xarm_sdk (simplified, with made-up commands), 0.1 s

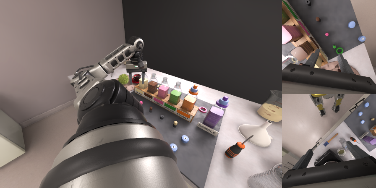R 340 -72 381, 0 0 -100, 0 100 0, 110. L 187 589 166, 0 0 -100, -98 21 0, 59. Base. Head 74 37. Camera 64 84 463, 22 77 -60, 96 -28 0
right.set_servo_cartesian([340.3, -71.6, 380.6, 180.0, 0.0, -180.0])
right.set_gripper_position(850)
left.set_servo_cartesian([187.0, 589.0, 165.6, -179.8, -0.1, -102.0])
left.set_gripper_position(459)
base.move(0.0, 0.0, 0.0)
head.move(73.8, 36.8)

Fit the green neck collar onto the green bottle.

right.set_servo_cartesian([340.3, -71.5, 380.3, 180.0, 0.0, -180.0])
left.set_servo_cartesian([153.1, 615.6, 137.6, -180.3, 0.0, -101.0])
head.move(73.6, 36.8)
